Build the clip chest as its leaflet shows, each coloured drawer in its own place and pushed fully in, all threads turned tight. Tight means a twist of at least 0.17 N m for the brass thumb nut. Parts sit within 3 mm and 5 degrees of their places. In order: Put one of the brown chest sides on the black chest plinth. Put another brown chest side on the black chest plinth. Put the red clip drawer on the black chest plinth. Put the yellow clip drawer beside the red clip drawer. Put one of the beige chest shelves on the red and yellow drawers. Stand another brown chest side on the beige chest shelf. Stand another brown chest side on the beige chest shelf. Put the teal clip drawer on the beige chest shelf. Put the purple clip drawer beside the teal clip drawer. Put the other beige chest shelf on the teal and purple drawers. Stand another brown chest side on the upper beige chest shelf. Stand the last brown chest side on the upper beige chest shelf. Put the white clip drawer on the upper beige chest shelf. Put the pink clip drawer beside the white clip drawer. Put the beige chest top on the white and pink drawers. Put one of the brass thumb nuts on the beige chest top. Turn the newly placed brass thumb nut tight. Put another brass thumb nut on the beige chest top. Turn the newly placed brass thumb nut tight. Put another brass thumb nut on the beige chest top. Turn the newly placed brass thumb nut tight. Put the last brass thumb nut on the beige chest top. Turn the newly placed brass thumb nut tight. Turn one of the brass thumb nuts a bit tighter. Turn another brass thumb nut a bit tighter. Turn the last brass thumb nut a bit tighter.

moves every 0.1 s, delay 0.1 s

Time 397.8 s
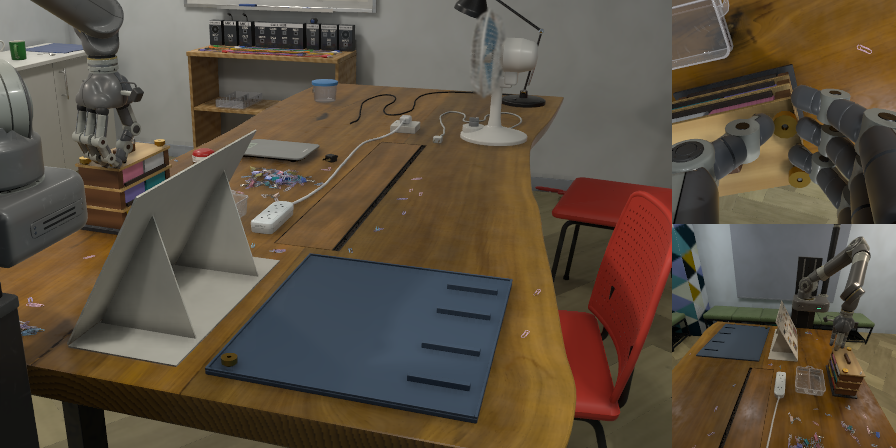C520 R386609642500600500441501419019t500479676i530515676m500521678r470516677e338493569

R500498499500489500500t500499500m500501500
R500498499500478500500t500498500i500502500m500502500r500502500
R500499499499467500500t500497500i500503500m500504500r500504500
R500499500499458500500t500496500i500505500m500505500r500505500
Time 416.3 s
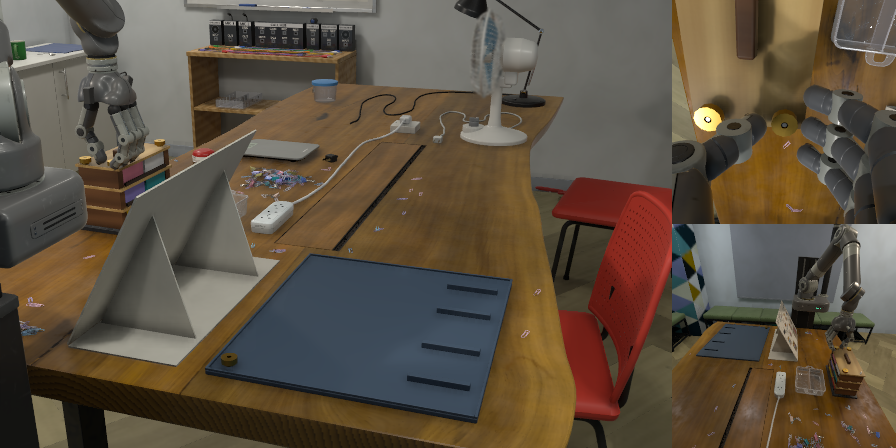C520 R386609642500600500597500474030t500472676i530525678m500526678r470525678e362480566

hold
hold
R500500499500502500500t500504500i500496500m500495500r500497501
R500500499500506500500t500505500i500495500m500494500r500496501
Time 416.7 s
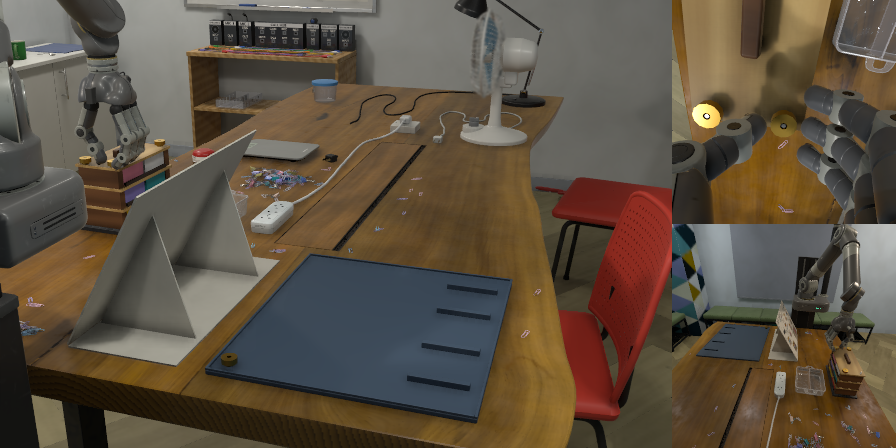C520 R386609642500600500597500475030t500472676i530525678m500526678r470525678e363480566

R500500500500514500500t500505500r500496500
R500500500500524500500t500505500i500495500m500495500r500495500
R500500500500534500500t500501500i500499500m500498500r500498500
R500500500500542500500t500503499i500499500m500497499r500498500
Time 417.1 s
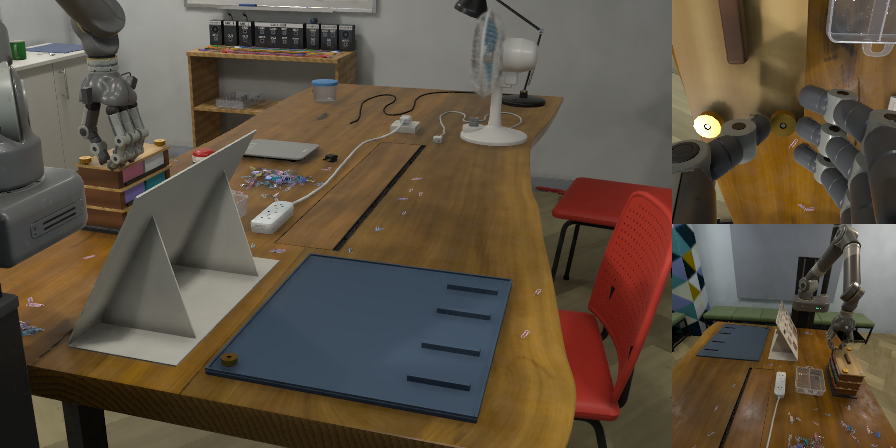C520 R386609641500600500586500449020t500477676i530520678m500520679r470520678e359481566

R500500500500547500500t500506498i500499499m500496498r500498499
R500500500500549500500t500507497i500498499r500497498
R500500500500549500500t500508497i500497499m500494498r500496498
R500500500500549500500r500497499
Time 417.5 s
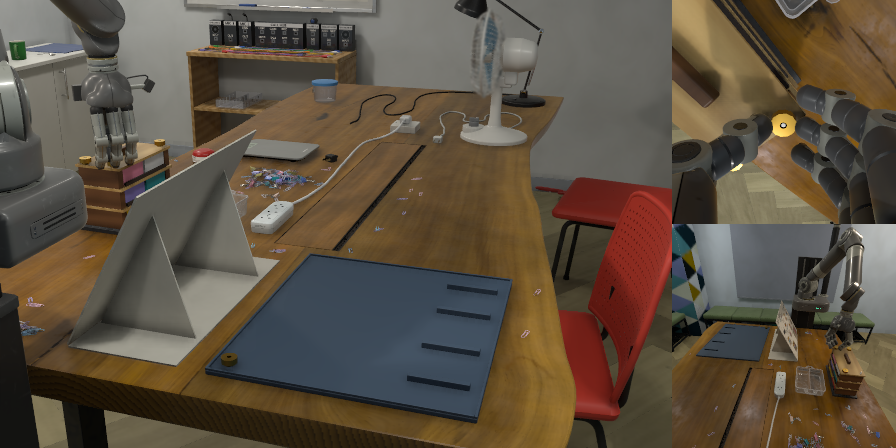C520 R386609642500600500530500405019t500478675i530519677m500521678r470517677e350485567

R500501500500550500500t500506498m500493498
R500501499500548500500t500503499m500494498r500500501
R500501499500539500500t500501501i500501501m500495499r500501501
R500501500500529500500t500501500i500501500
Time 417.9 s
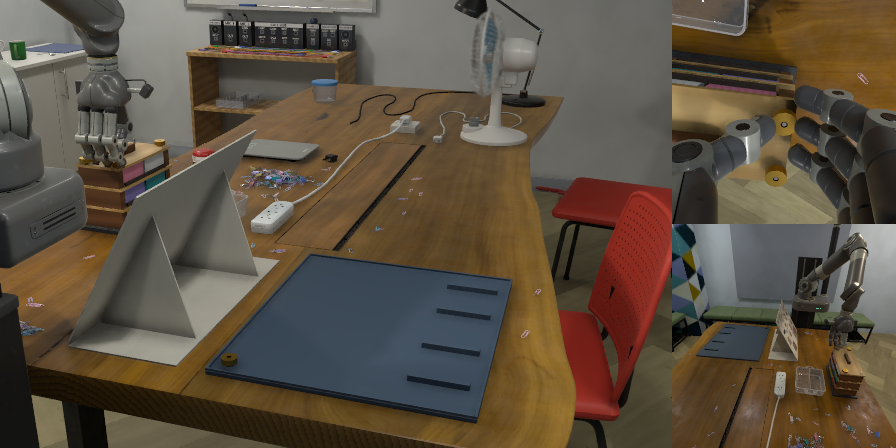C520 R386609642500600501459500409016t500480674i530517677m500520678r470516677e341491568

R501502500500516500500
R501502499499505500500
R501502499
hold
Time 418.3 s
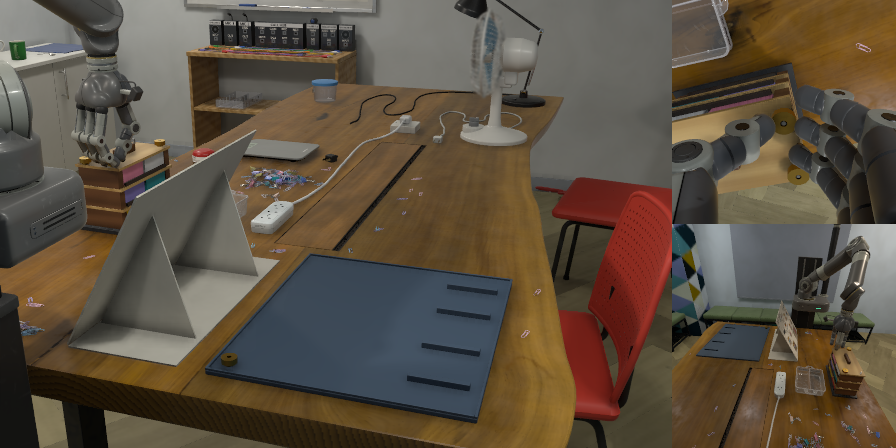C520 R386608642500600500441500420017t500480675i530518677m500520678r470516677e339493568

R500500500500500500500
hold
hold
Rt500502500i500499500m500495498
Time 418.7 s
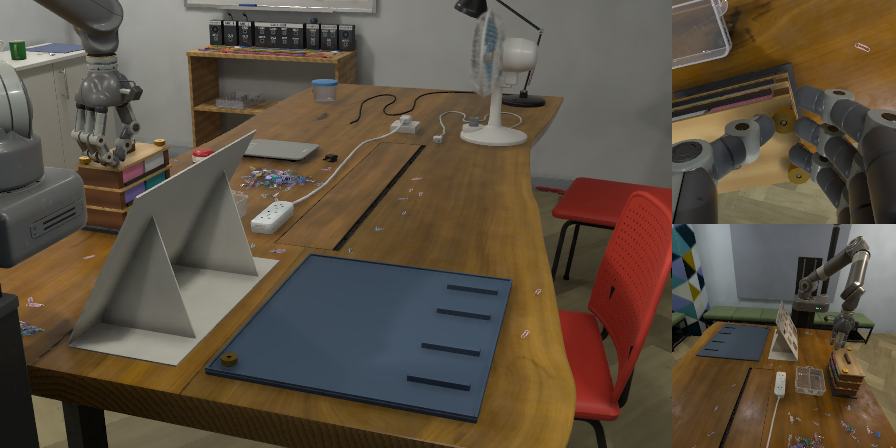C520 R386608642500600500441500420016t500480675i530517677m500519678r470516677e339493568

R500500500
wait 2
Rt500503499r500499500
hold
R501501500t500501500m500498500
R501502499t500499500m500501500r500501500
R501503499t500498500i500502500m500502500r500503500
Rt500497500i500504500m500503500r500504500
Rt500495500i500505500m500504500r500505500
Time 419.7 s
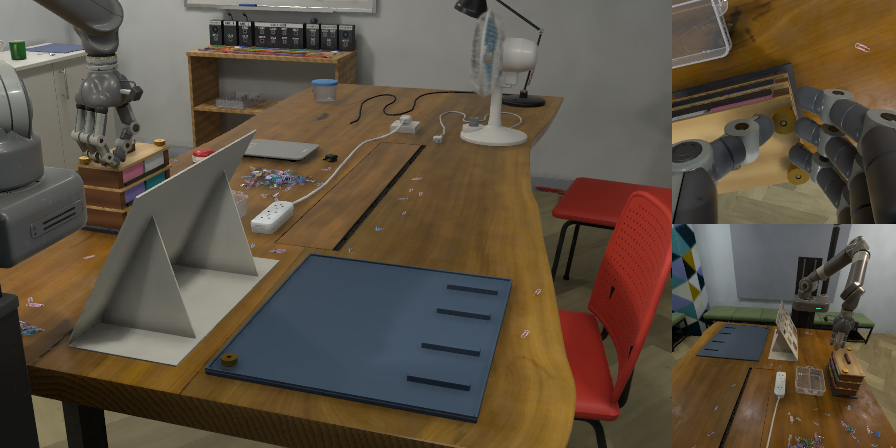C520 R386608642500600500441500419018t500479675i530518677m500520678r470517677e339492568

Rt500493500i500506500m500506500r500507500
Rt500493501i500505501r500506501
Ri500504501m500503500r500505501
Rt500498501
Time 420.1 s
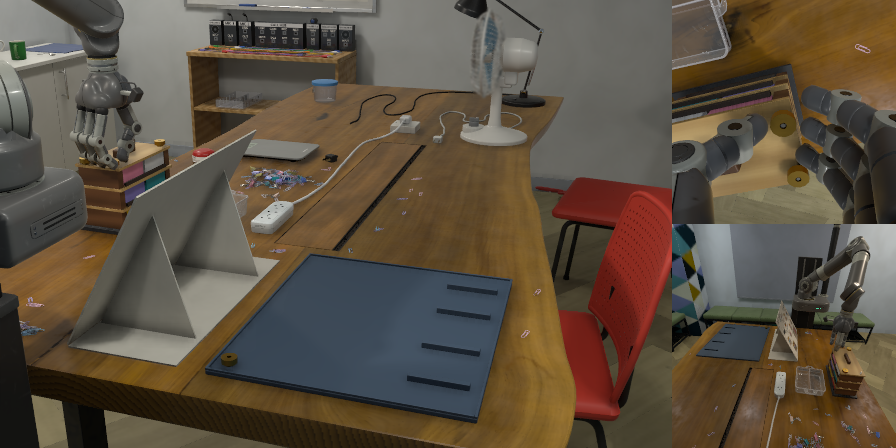C520 R386609642500600500441500420031t500471676i530525678m500526678r470525678e339493569

hold
Ri500501500
R500499500
R501494500
R501488500500499500500
R508479499500496500500
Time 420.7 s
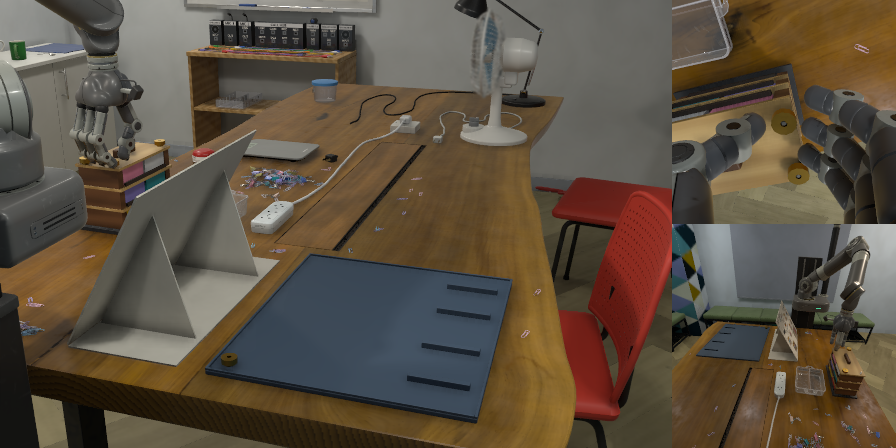C520 R386606642500600500441500419031t500471676i530526678m500526678r470525678e339491568

R519470497500491500500
R532469495500485500500
R543474492499480500500
R548479489499476500500
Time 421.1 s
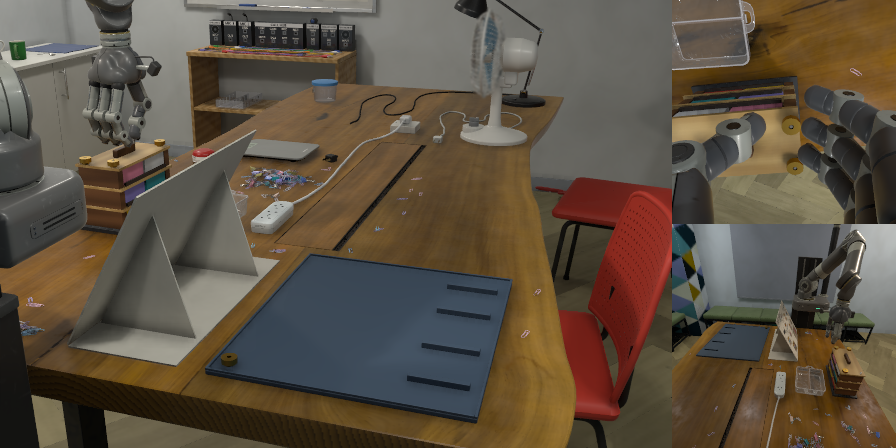C520 R399594639500600500460500408031t500471676i530526678m500526678r470525678e349484565

R548480486500475500500
R547479482500475500500
R545479478500474500500
R543480475500473500500
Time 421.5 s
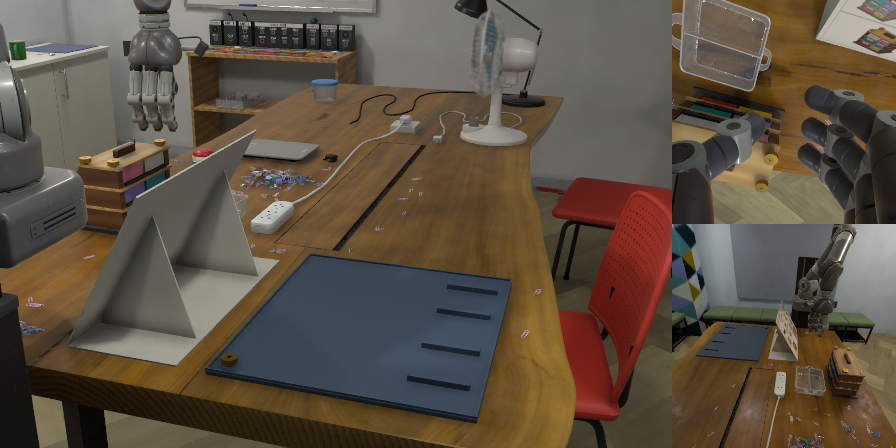C520 R420585632500600500499500400031t500471676i530526678m500526678r470525678e364476560

R541480471500474500500
R538480467499474499500
R535480465499474499500
R533482461500474500500
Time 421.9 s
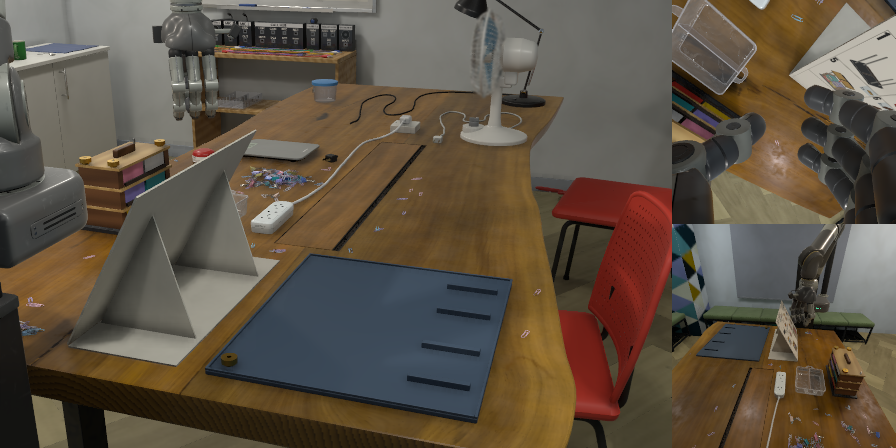C520 R435577619500600500534500406031t500471676i530526678m500526678r470525678e374470553

R531485458500474500500
R528490455499474500500
R525494453499475500500
R522497451499476500500
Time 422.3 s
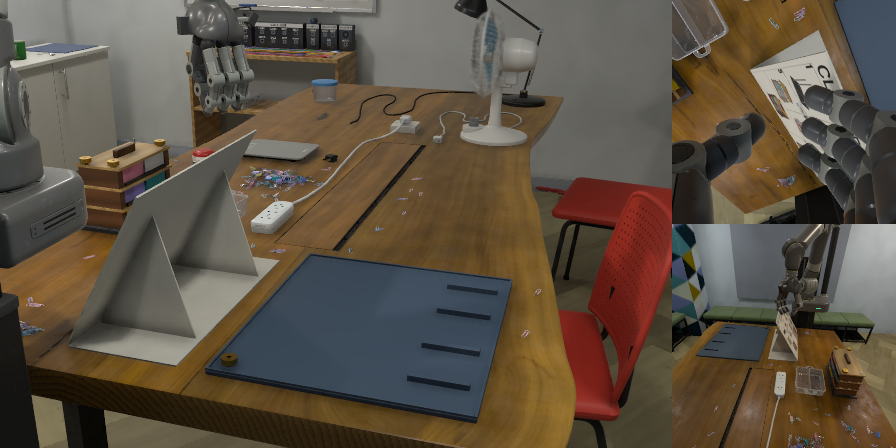C520 R450571598500600501572501430031t500471676i530526678m500526678r470525678e384462535

R519500449499476499500
R516501448499477499500
R514501448499478500500
R513502448499479500500
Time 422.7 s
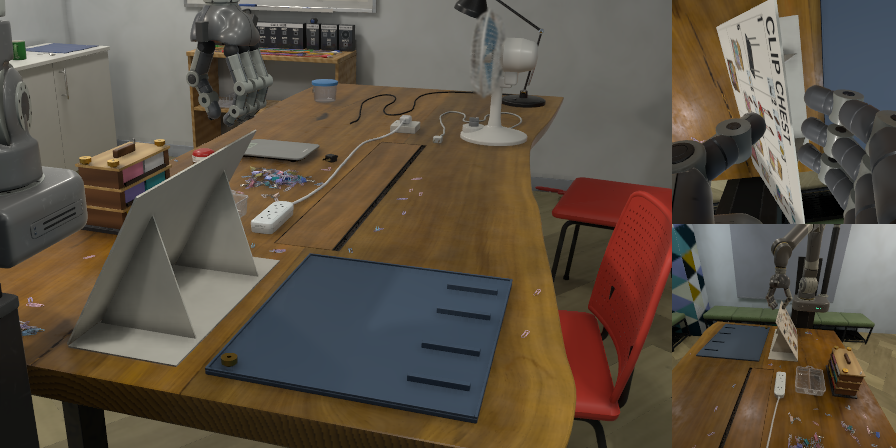C520 R458571574500600501592500460031t500471676i530526678m500526678r470525678e389459517

R511503447499480500500
R508504447499480500500
R506505447499481500500
R505510448499482500500e497503467
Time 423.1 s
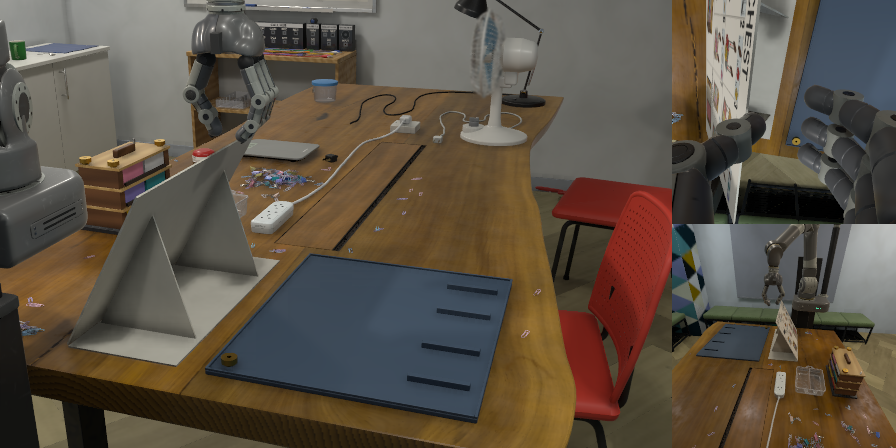C520 R461573551500600501600500490031t500471676i530526678m500526678r470525678e390460498

R504516449499483500500e492501484
R503522451499484500500e491500497
R502525453499485500500e495500500
R501527453499485500500e498499505
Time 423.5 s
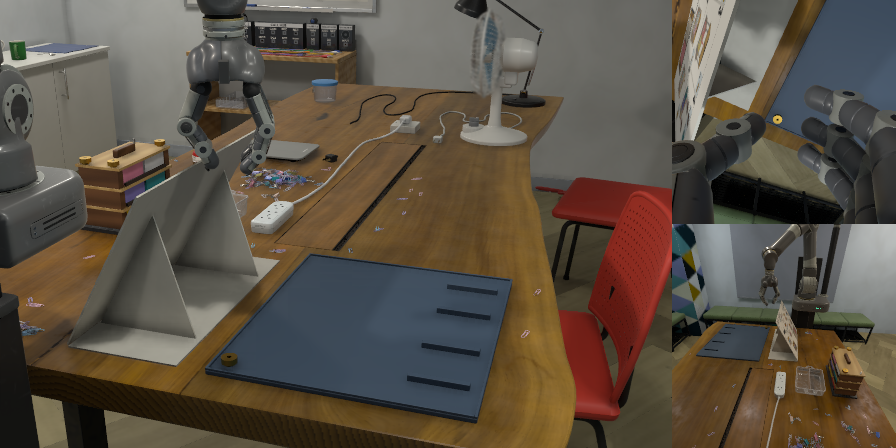C520 R463582529500600501599500516031t500471676i530526678m500526678r470525678e387460493

R501527453499486500500e500498511
R500525458499488499500e504498513
R499521465499490499500e506498515
R499520469499491500500e510498529
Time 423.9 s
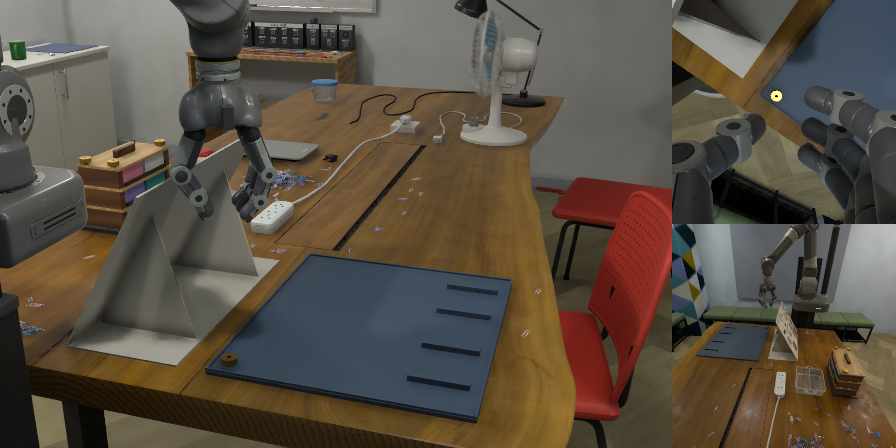C520 R463593510500600501594500534031t500471676i530526678m500526678r470525678e389459499

R499518477500493500500e514500549
R501515488499496499500e516503560
R502515493499498499500e518506550
R501515495e519507532
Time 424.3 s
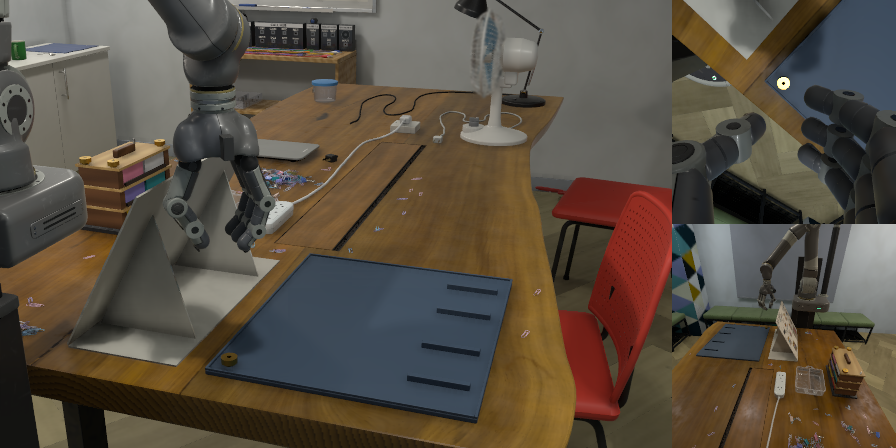C520 R462600503500600500591500541031t500471676i530526678m500526678r470525678e396461521

R500515494500499500500e518507521
R500515495500498500500e518507517
R500518496e520508516
R500530497e533515525
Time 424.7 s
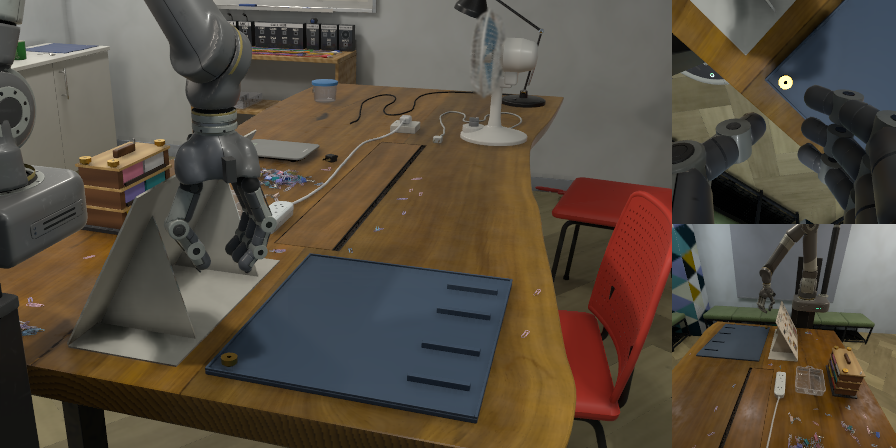C520 R463608501500600500590500543031t500471676i530526678m500526678r470525678e405464530

R500542499e546524531
R500548500e550526521
R500547499e547524505
R499536499e535517495
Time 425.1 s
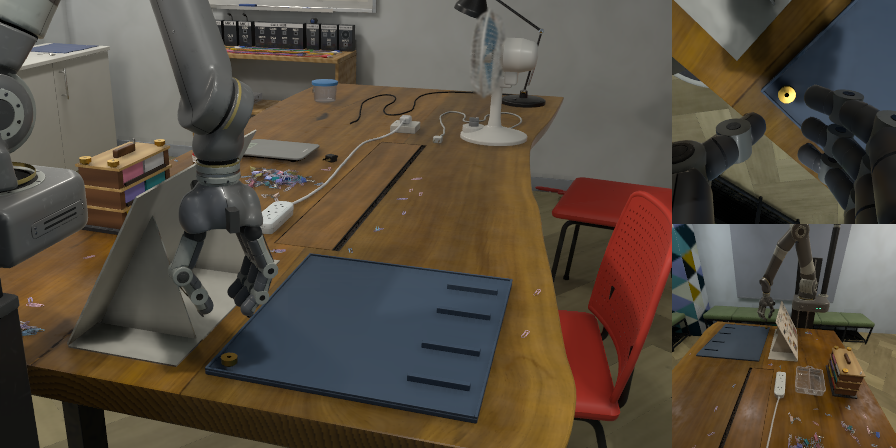C520 R463628501499600500590501543031t500471676i530526678m500526678r470525678e426476539

R500522500e521510493
R500510501e509504495
Re502500497
hold
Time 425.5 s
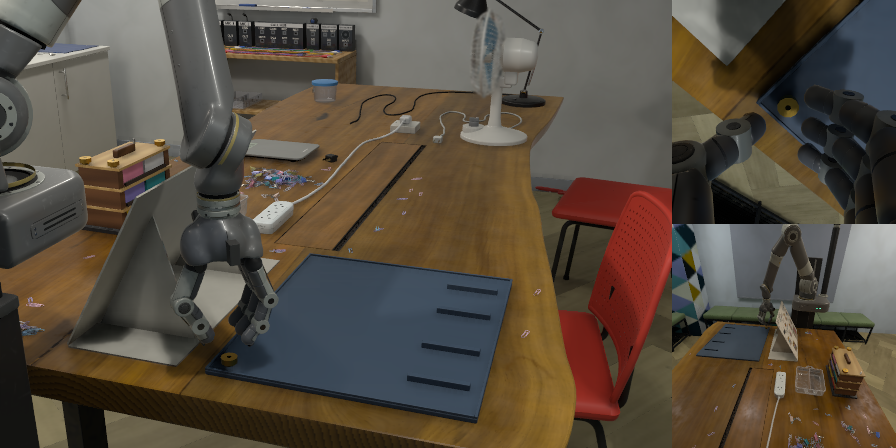C520 R463634500500600500590500543031t500471676i530526678m500526678r470525678e432479538

hold
R501505501500501500500
R501511501500503500500
R501516501500503500500
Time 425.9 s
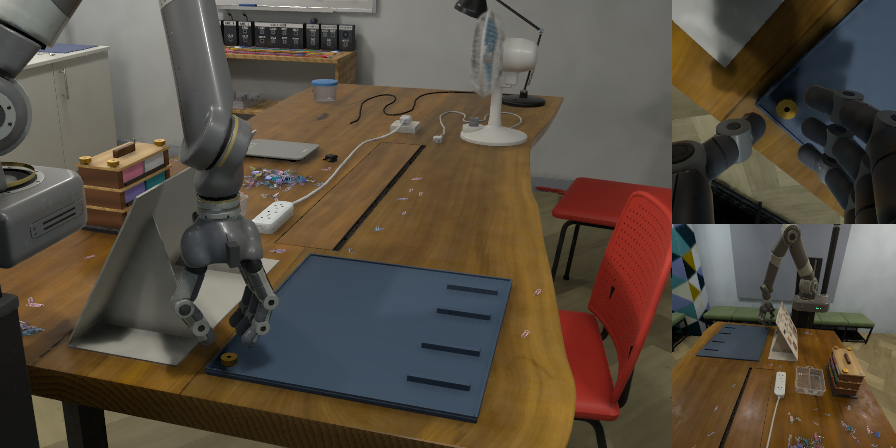C520 R463637501500600500591500541031t500471676i530526678m500526678r470525678e435480538

R502519501500502500500
R501516500
R502511501
R503505502
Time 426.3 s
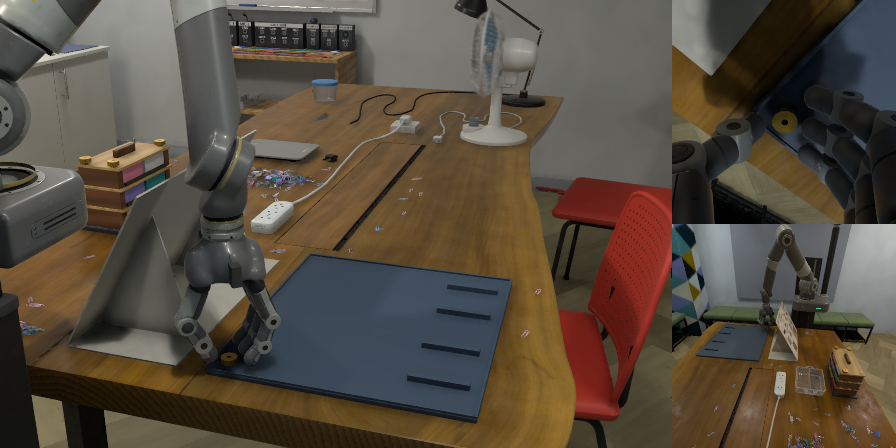C520 R464644501499600500592501539031t500471676i530526678m500526678r470525678e441485537

R505501502
R506500502
R505502502
R503503501
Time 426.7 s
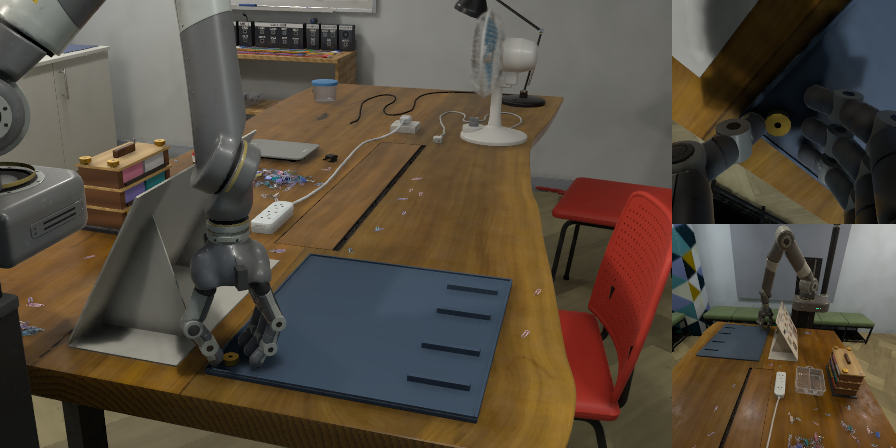C520 R466644502500600500592500539031t500471676i530526678m500526678r470525678e442486538

R501503500t500501499
R500502500
hold
Rr500501500
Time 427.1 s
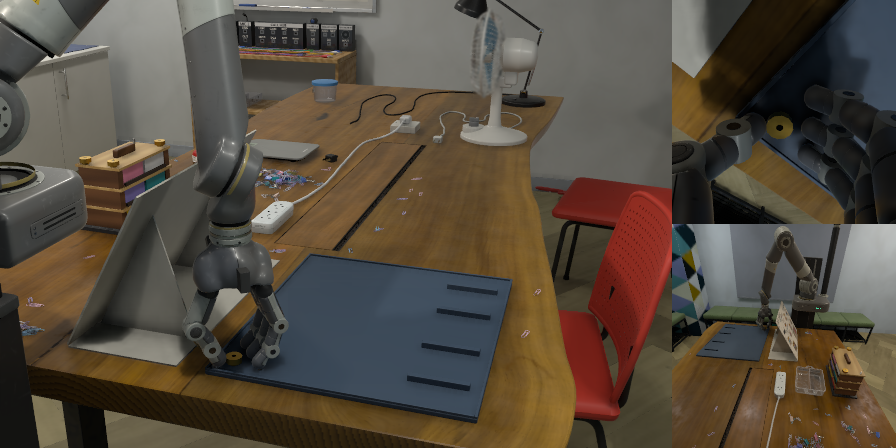C520 R466645502500600500592500539031t500472676i530526678m500526678r470525678e443487537

hold
Rt500503500i500496500m500496500r500496500
Rt500509500m500495500r500495500
Rt500506500i500496500
Ri500495500m500495500r500495500
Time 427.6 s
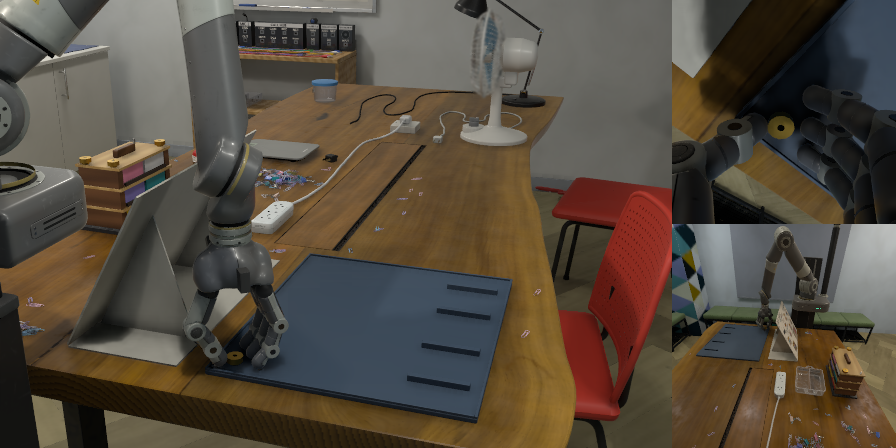C520 R466645502500600500592500539024t500476676i530523678m500523678r470524678e443486537

Rt500499500m500499500r500495500
Ri500496500r500495500
Rt500502500i500501500m500498500r500499500
Rt500507498i500499499m500496499r500498499
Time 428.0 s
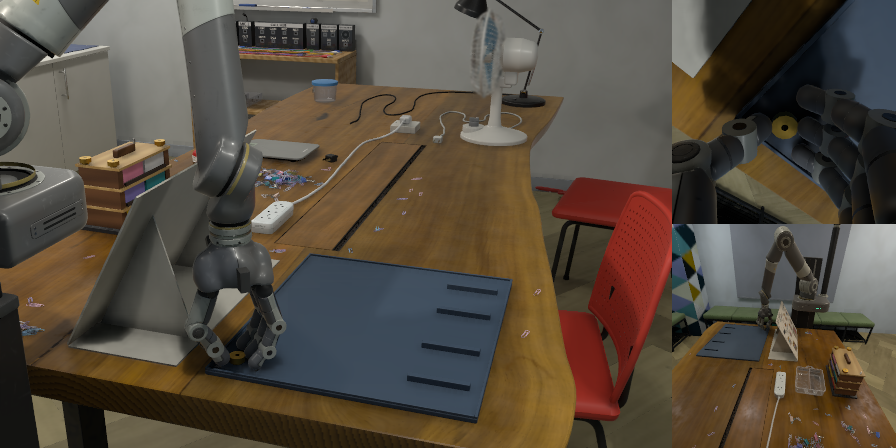C520 R466645502500600500592500539023t500477676i530519678m500522678r470519678e443486537

Rt500512496i500497498m500494498r500497498
Rm500493497
R499500500i500496499m500491498r500497499
R500494500
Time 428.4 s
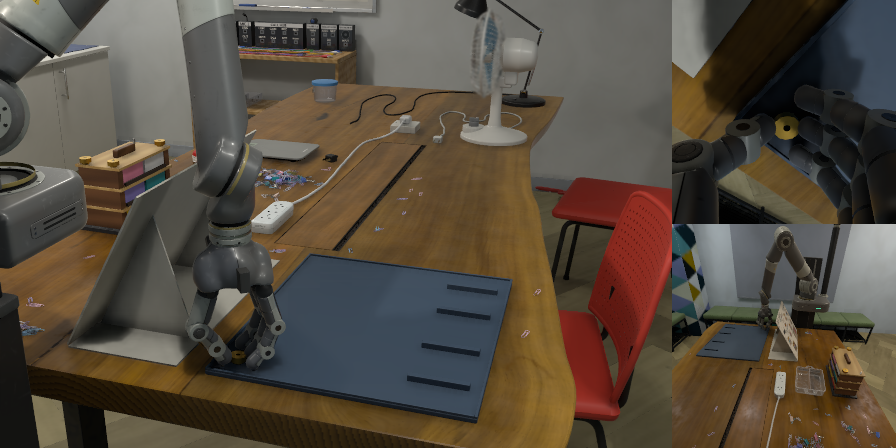C520 R466645502500600500592500539019t500481674i530516676m500523678r470515676e443486537

R501485502t500507498m500489497
R503473509500499500500m500488496r500499500
R506464519500498500500i500499500r500499500
R509464530500496500500e458483524
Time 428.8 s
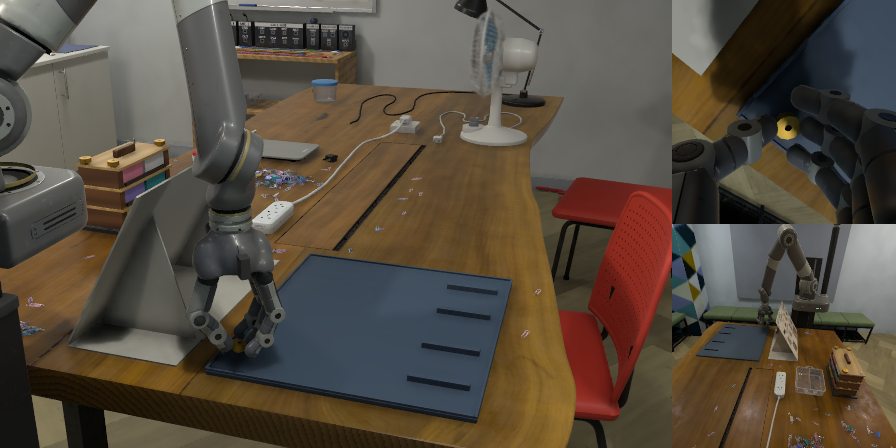C520 R467636505500600500592500540018t500482674i530514676m500524679r470514676e432480541

R512467537499495500500t500507498m500488496r500499500
R514468540499494500500
R514467541500494500500
R512466542500494501500
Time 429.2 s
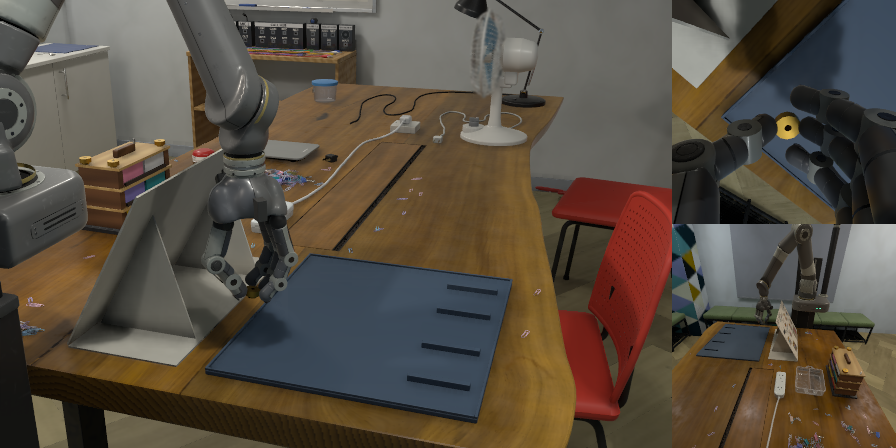C520 R472621521501600500588499547018t500482675i530514676m500524679r470513676e414474549

R511466542500493501500
R508464541500491500500e471491501
R504461539500489500500e470490496
R499459537500487500500e471488488
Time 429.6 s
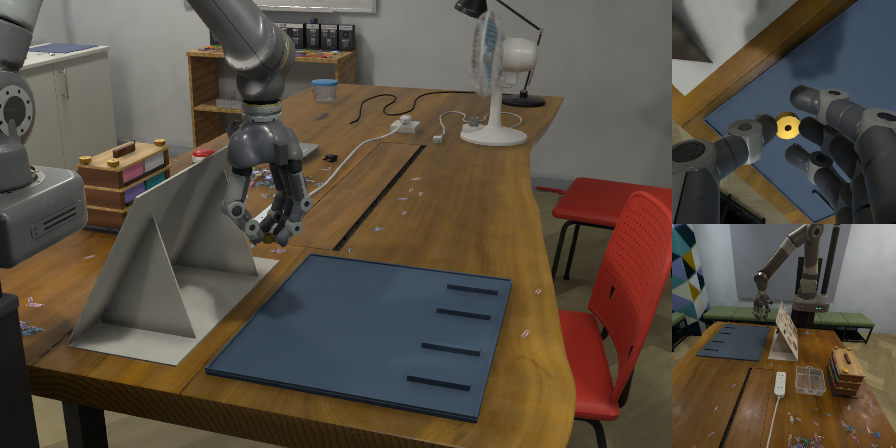C520 R476605539501600500582500558018t500482675i530514676m500524679r470513676e401470549

R496458535500486500500i500499500m500487496r500499500
R493459535500485501500
R491460537500484501500
R490463541500482501500
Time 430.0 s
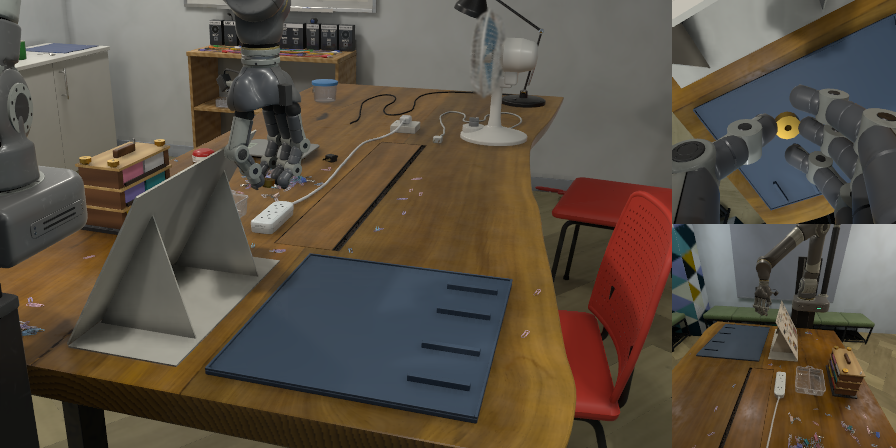C520 R474587554501600500567500574018t500482675i530513676m500523679r470512676e390464539

R489467543500480501500
R488473546500478500500
R486480550500476500500
R484488551500474501500e495505516
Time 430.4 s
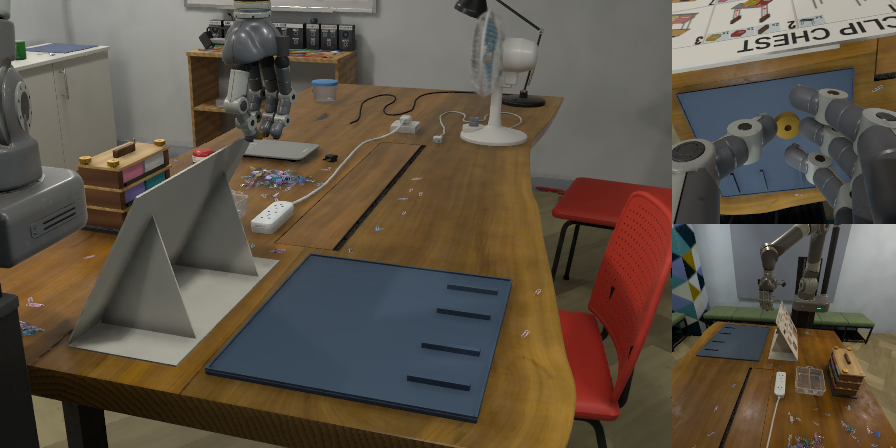C520 R468574574501600500541500591018t500482675i530513676m500523679r470512676e387463536

R483494552500474501500e495507521
R481498553500473500500t500506498e496507521
R480499551501472500500e497508521
R480501550501472501500e498509521
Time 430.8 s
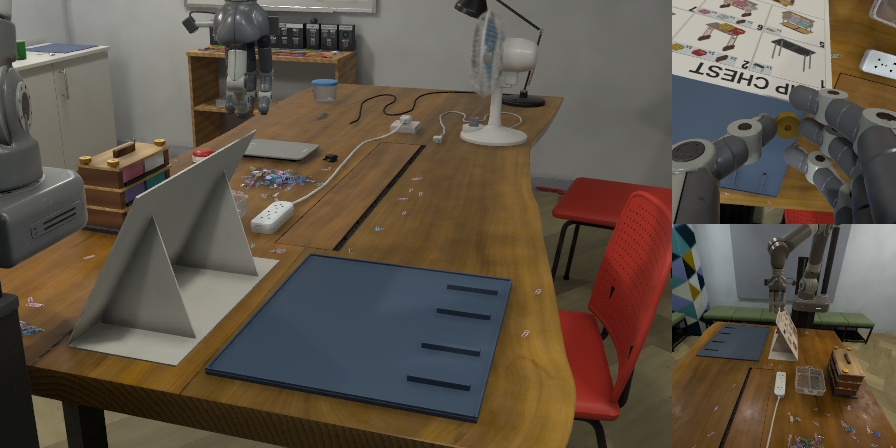C520 R460571597501600499501501600018t500482675i530513676m500523679r470512676e385466545

R479504550501472500500
R478507550501472500500
R476508549501471500500
R476510547500470500500
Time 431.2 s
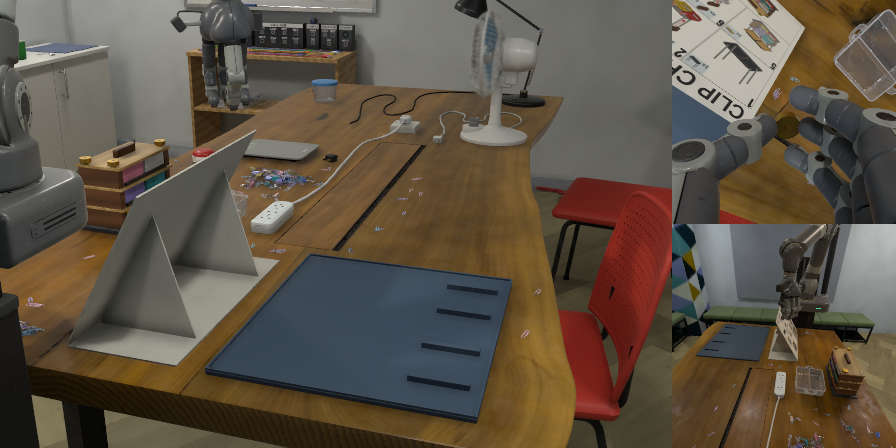C520 R451573619500600500458500591018t500482675i530513676m500523679r470512676e384471555

R475511546500470500500
R474512546501470500500
R472513545501469500500
R471513544501468500500e497516522
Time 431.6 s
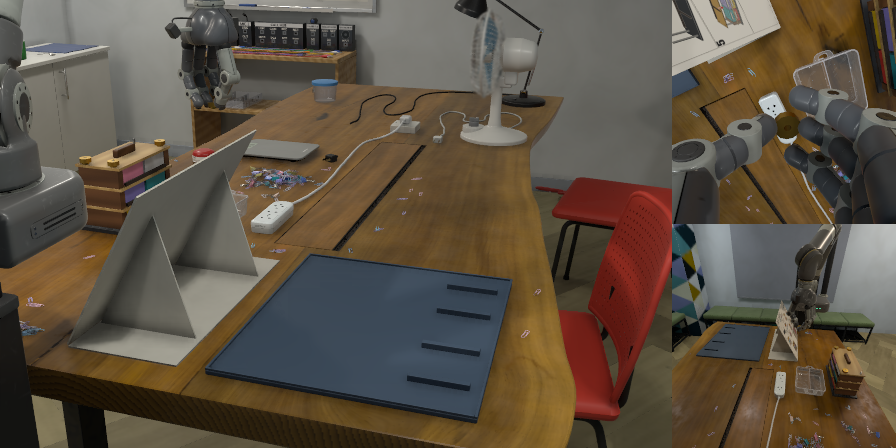C520 R439579640500600499422501562018t500482675i530513676m500523679r470512676e385478566

R469513543501468501500e497517522
R467514542501467501500e498517521
R467514540501467500500e498518520
R465515538501466500500e498519519
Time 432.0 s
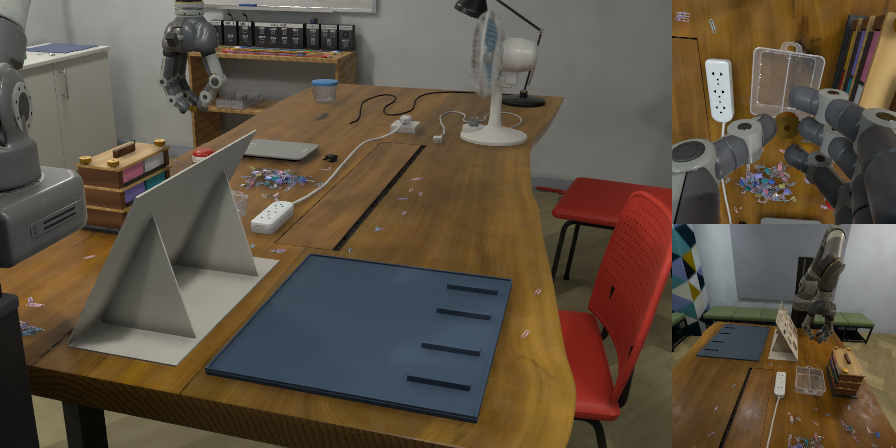C520 R425585659500600499401500516018t500482675i530513676m500523679r470512676e384486576

R463515537501466500500e498520519
R462516536501466500500e497521519
R461516534501465501500e496523519
R460517531501465501500e494524518
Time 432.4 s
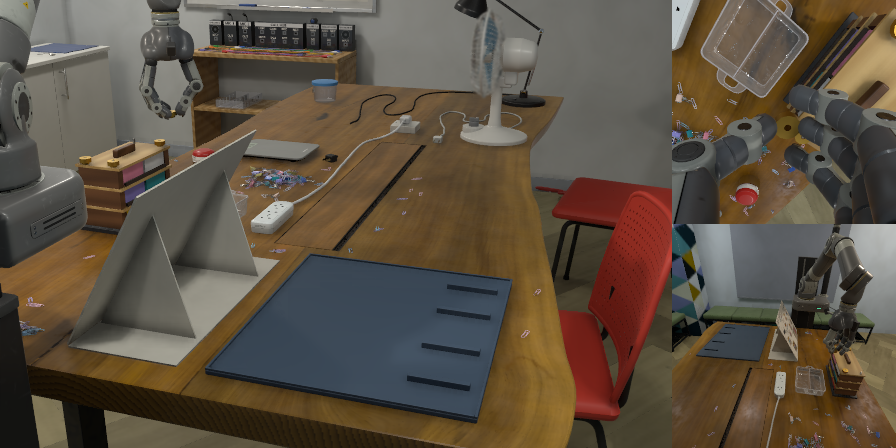C520 R411591673500600499405500470018t500482675i530513676m500523679r470512676e383494583

R460517529501466500500
R466513522501472500500
R476509514501481500500
R482507509501485500500e509508505
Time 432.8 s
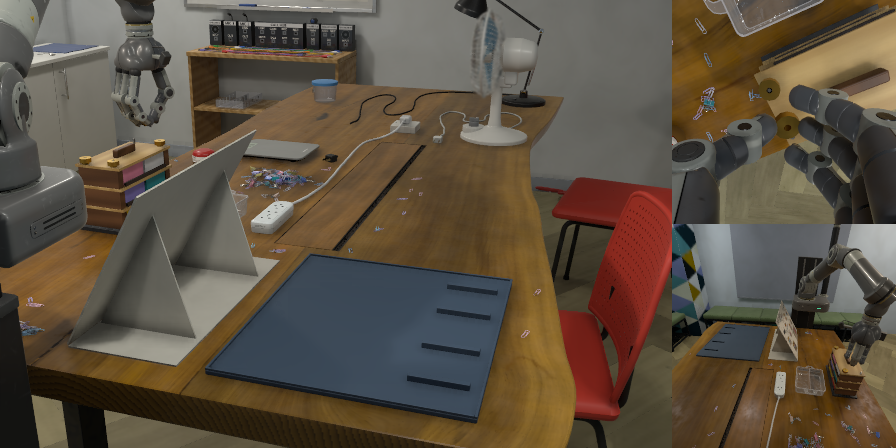C520 R393598686501600499433500425018t500482675i530513676m500523679r470512676e380506592

R482508509501486501500e521509505
R484506510501487501500e523511505
R485505508501488500500e522513507
R490503506501492500500e516510505
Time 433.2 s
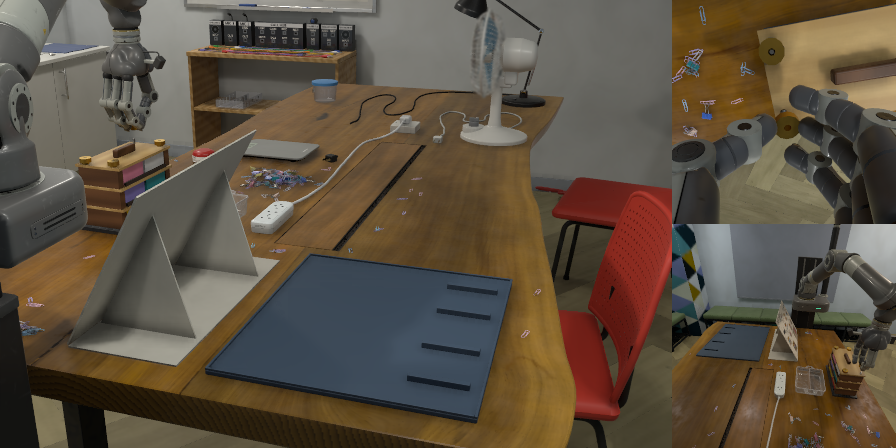C520 R386601690500600500449500414018t500482675i530513676m500523679r470512676e386510594

Re508504502
R499500500
R499499499500500501500t500505498m500487495r500501500
hold
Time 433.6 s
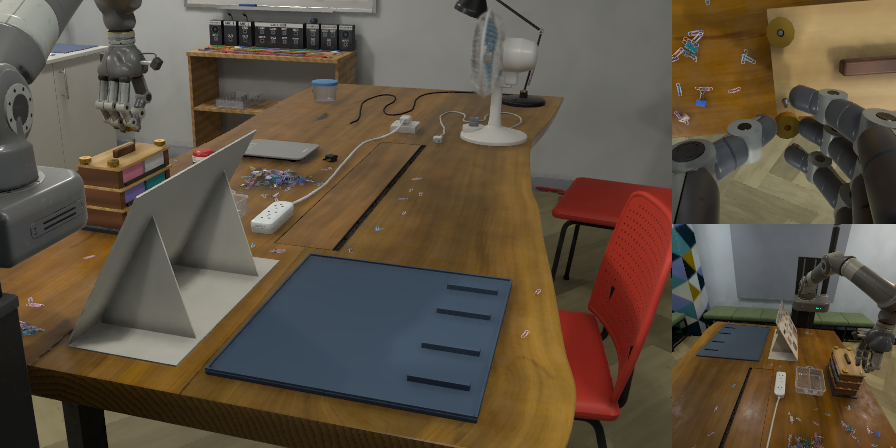C520 R383602691500600500455500411018t500482675i530513676m500523679r470512676e391512595

hold
R500503499498499500500t500507498m500487496e507509503
R503505499496499502500e520521507
R507507500495500503500t500509498r500499500e528529508
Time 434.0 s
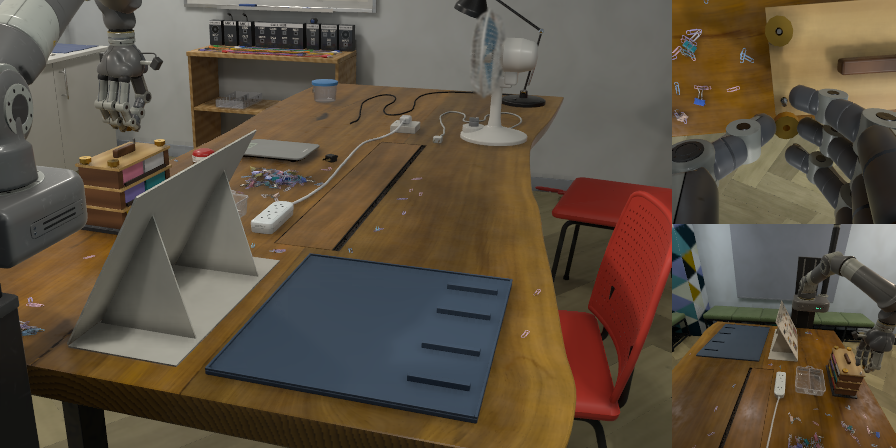C520 R383603691499600498456498410018t500480675i530513676m500522678r470513676e395517596

R507507500496500503500t500509497e527531508
R506507500e521526506
R504507500499501501500t500508497m500488496e512516503
R501506500500501500500t500507498m500489497e505506501
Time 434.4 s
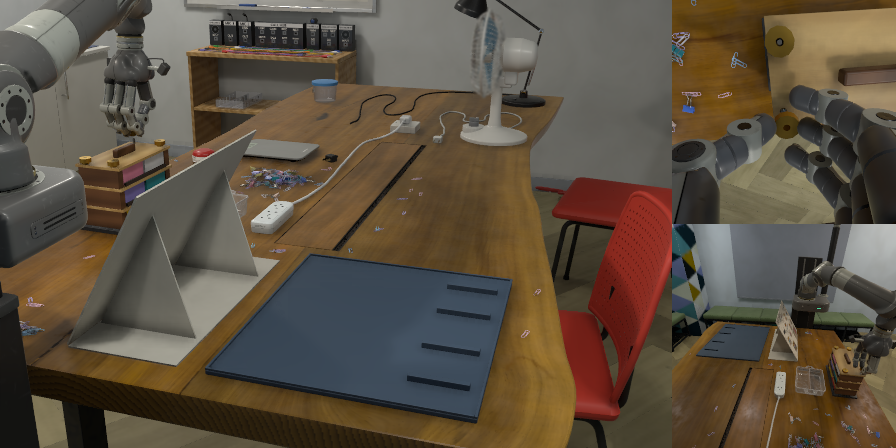C520 R386606691496600494456492411018t500481676i530513676m500522678r470512676e404527599

R499505499502500498500t500506498r500501500
R498505498504500497500i500501500
R498505498504500497500i500501501
R498506498503500498500t500505499m500488497
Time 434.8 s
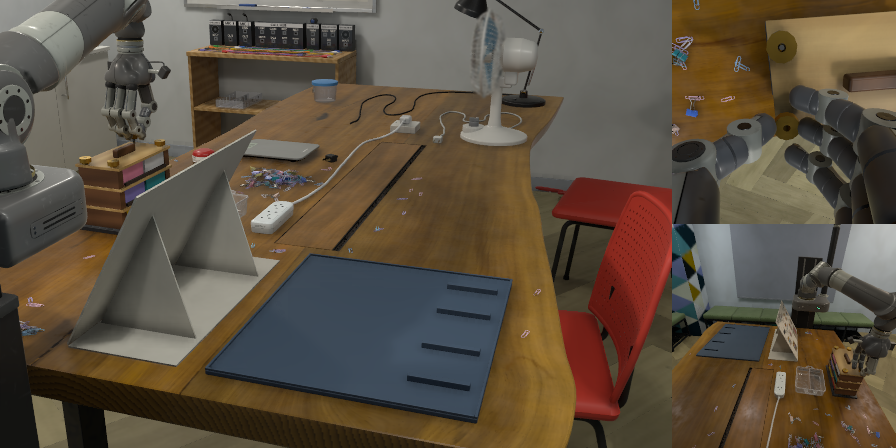C520 R386607691499600498455497411018t500481676i530513676m500522678r470513676e407524597

R499504500502500499500m500488496
hold
R501500500t500506498m500491497
Ri500501500r500501501
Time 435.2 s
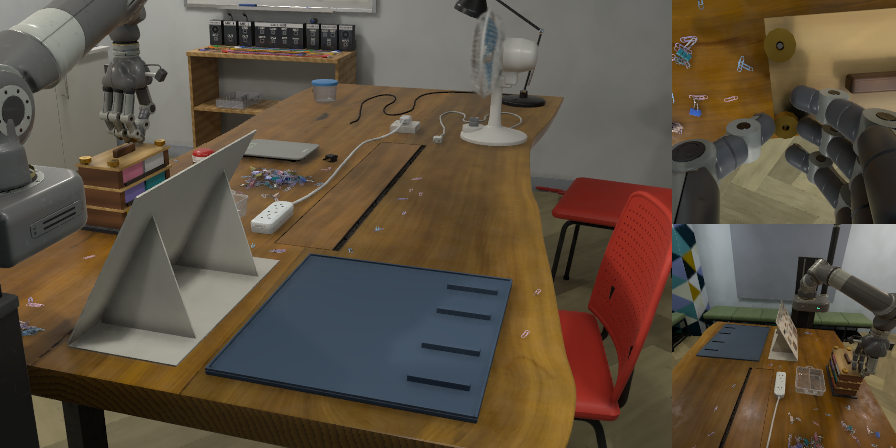C520 R385608691500600500455500411019t500480677i530514677m500522678r470513676e408523596

R500500499500502500500t500503499m500495499
R500501499500510500500t500501500i500501500m500499500r500500499
R499502499500520500500t500499500m500501500r500500499
R499502499500530500500m500500499
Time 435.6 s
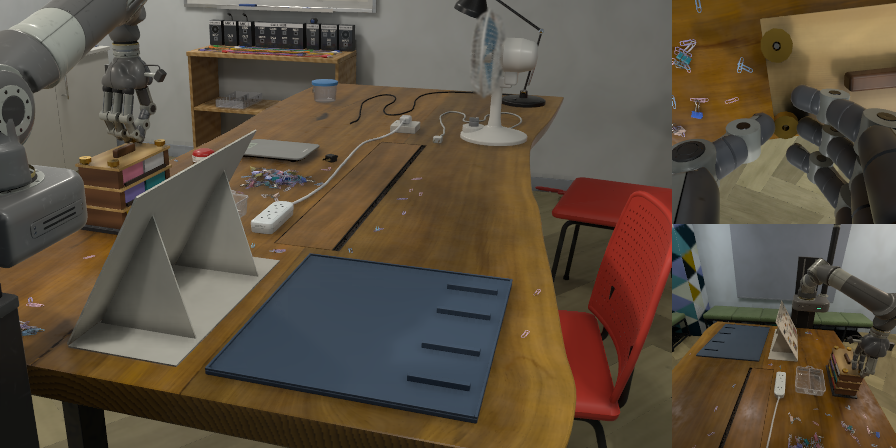C520 R385609691500600500449500414019t500479677i530515677m500522679r470514677e408523596

R499501499500539500500m500499500
R500500499500546500500t500501500i500499500m500499500e487488498
R499500499500550500500e477482498
R499499500500552500500t500503499e471483499
